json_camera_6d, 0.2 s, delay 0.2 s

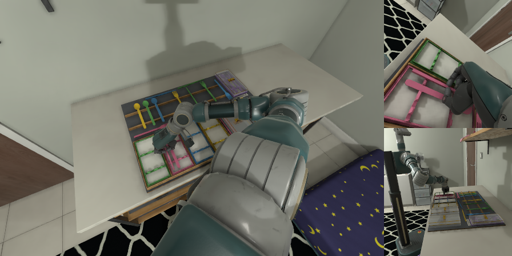R -114 103 690, 3 56 83, -94 29 -17, 0, tips 17 37 106, 19 54 108, 7 44 65, -10 42 58, -21 41 52. Base. Head -56 55. Camera 656, 0 -57 -82
{"arm": {"position": [-0.114, 0.103, 0.690], "rotation": [0.337, 0.774, -0.536, -0.941, 0.295, -0.166], "gripper": 0.000, "thumb": [0.017, 0.037, 0.106], "index": [0.019, 0.054, 0.108], "middle": [0.007, 0.044, 0.065], "ring": [-0.010, 0.042, 0.058], "little": [-0.021, 0.041, 0.052]}, "base": [0.000, 0.000, 0.000], "head": [-0.972, 0.960]}

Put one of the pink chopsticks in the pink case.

{"arm": {"position": [-0.113, 0.106, 0.694], "rotation": [0.338, 0.775, -0.534, -0.941, 0.296, -0.166], "gripper": 0.000, "thumb": [0.018, 0.041, 0.104], "index": [0.019, 0.050, 0.106], "middle": [0.007, 0.044, 0.065], "ring": [-0.011, 0.042, 0.058], "little": [-0.021, 0.041, 0.053]}, "base": [0.000, 0.000, 0.000], "head": [-0.970, 0.960]}
